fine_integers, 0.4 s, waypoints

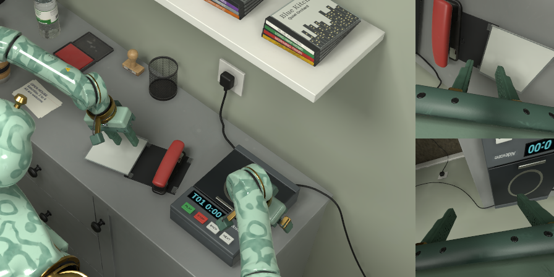R 563 -327 981, 43 0 -90, 0 100 0, 110. L 543 96 883, 29 -24 -92, -34 88 -34, 40. Camera -191 -728 2258, 50 38 -78, 66 -75 5
56264,-32712,98053,-55,26966,-6,10954,54260,9615,88283,-5761,28050,-4397,4014

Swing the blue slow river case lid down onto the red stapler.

56268,-32705,98060,-50,26958,-33,11000,51291,16031,87272,-6083,25497,-7208,3993
